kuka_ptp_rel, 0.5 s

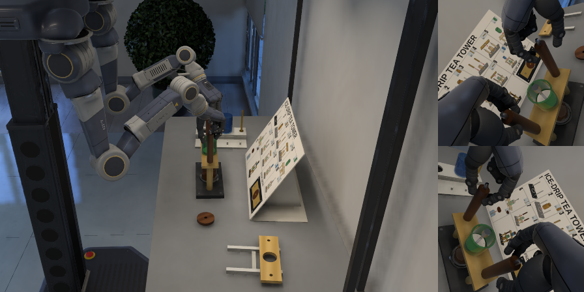R joints 12 18 -42 104 16 -80 -5, 444 -6 228, 0 -1 -100, 77 64 0, 35, tips 15 22 124, 23 72 126, 6 71 125, -10 40 66, -21 39 60. L joints -6 10 11 108 25 -90 -39, 447 137 227, 0 -3 -100, -76 65 -2, 13, tips 15 -33 124, 24 -61 125, 6 -61 125, -10 -43 56, -22 -42 51. Torso joints 673. Base. Camera 384 -1288 939, 6 86 -50, 100 -6 2

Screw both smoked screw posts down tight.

R: PTP_REL {A1 -0.55, A2 -0.17, A3 0.04, A4 0.30, A5 -1.63, A6 -0.15, A7 2.29}
R: GRIP(13.6)
R: SET_thumb({thumb_x -0.1, thumb_y 10.7, thumb_z -0.5})
R: SET_index({index_x 0.0, index_y -9.2, index_z 0.0})
R: SET_middle({middle_x 0.0, middle_y -8.7, middle_z -0.1})
L: PTP_REL {A1 1.31, A2 1.81, A3 0.00, A4 -2.23, A5 2.73, A6 -2.76, A7 -6.69}
L: GRIP(0.4)
